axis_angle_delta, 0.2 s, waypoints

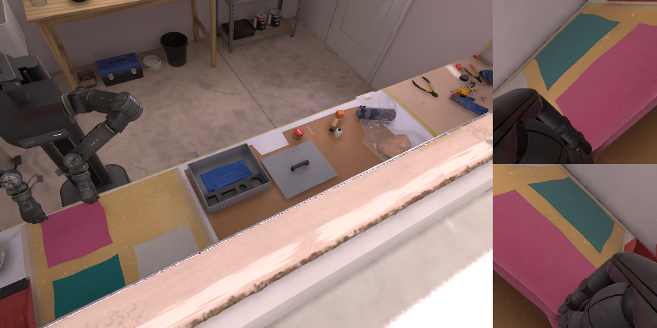R 482 -77 76, 1 3 -100, 100 5 1, 0, tips 13 35 105, 18 42 106, 2 39 106, -11 38 102, -24 40 92. L 482 98 75, 0 -4 -100, -100 6 -1, 0, tips 13 -30 106, 18 -41 105, 4 -39 106, -11 -38 102, -24 -40 92. Base. Camera 1258 364 1248, -47 31 -83, 45 89 7

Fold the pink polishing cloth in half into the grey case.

right position: 1.7 -0.1 2.3; rotation: -0.62 -0.04 0.78 0.2; gripper: 0.0; thumb: 0.4 3.0 -1.7; index: -0.2 -1.7 -0.8; middle: 0.2 -0.9 -0.5; ring: 0.0 0.1 0.0; little: 0.1 0.1 0.0
left position: 1.7 -0.1 2.4; rotation: 0.33 -0.91 -0.24 0.1; gripper: 0.1; thumb: 0.5 -3.6 -1.8; index: -0.2 1.7 -0.8; middle: 0.0 0.9 -0.5; ring: 0.0 0.0 0.0; little: 0.0 0.0 0.0
base: 0.0 0.0 0.0
